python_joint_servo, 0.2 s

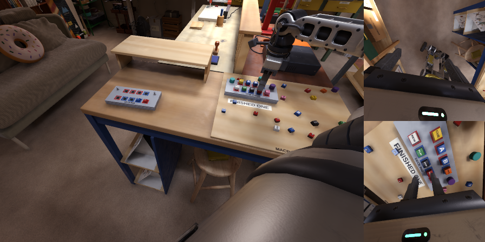R joints 106 91 -112 83 -90 84 -35, 345 -580 84, 0 0 -100, 45 -89 0, 31. L joints 152 77 -115 118 -60 115 -118, 290 340 316, 0 0 -100, 30 -96 0, 110. Torso joints 419. Base. Head -34 49. Camera 105 -44 440, 55 -37 -75, -56 -83 0
right.servo_j([1.857, 1.596, -1.950, 1.455, -1.566, 1.473, -0.610])
right.gripper.move(0.031)
left.servo_j([2.659, 1.346, -2.008, 2.063, -1.049, 2.011, -2.060])
left.gripper.move(0.110)
torso.move(0.419)
base.move(0.000, 0.000, 0.000)
head.move(-0.600, 0.849)

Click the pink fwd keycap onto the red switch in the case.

right.servo_j([1.833, 1.652, -1.920, 1.310, -1.568, 1.478, -0.769])
